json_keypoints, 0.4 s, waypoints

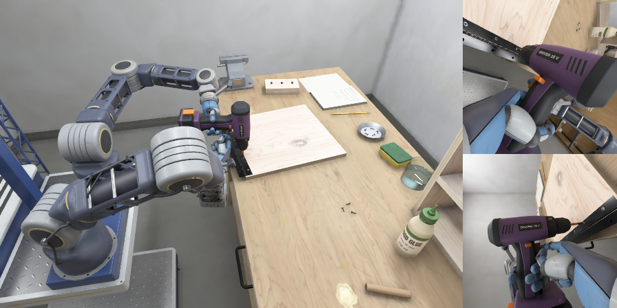R 588 155 174, -20 77 61, 56 60 -57, 0, tips 27 66 80, 25 93 102, 5 34 54, -9 32 49. L 586 162 197, -12 -95 30, -11 32 94, 22, tips 12 -21 102, 17 -62 104, 4 -49 104, -11 -55 102. Camera 559 -586 759, 7 73 -68, 99 -14 -4
{"right": {"points": [611.5, 62.9, 100.9, 582.0, 148.7, 180.0, 593.2, 160.8, 168.6], "thumb": [27.2, 65.8, 79.6], "index": [24.8, 93.3, 101.6], "middle": [4.8, 33.6, 53.6], "ring": [-8.6, 31.5, 49.4]}, "left": {"points": [600.4, 275.6, 160.5, 583.3, 168.8, 216.6, 587.9, 155.5, 177.0], "thumb": [11.8, -21.0, 102.4], "index": [17.4, -62.4, 104.2], "middle": [4.1, -48.9, 103.6], "ring": [-10.7, -55.2, 102.0]}}

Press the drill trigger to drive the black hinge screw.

{"right": {"points": [613.5, 62.3, 100.0, 583.3, 148.2, 178.8, 594.8, 160.1, 167.7], "thumb": [27.5, 65.1, 80.3], "index": [29.3, 81.8, 105.1], "middle": [4.8, 33.6, 53.5], "ring": [-8.5, 31.2, 49.7]}, "left": {"points": [602.4, 276.4, 154.4, 585.2, 167.7, 204.3, 587.8, 158.9, 178.4], "thumb": [15.3, -48.2, 93.5], "index": [18.1, -51.7, 102.4], "middle": [4.0, -42.7, 101.3], "ring": [-10.7, -52.3, 101.1]}}
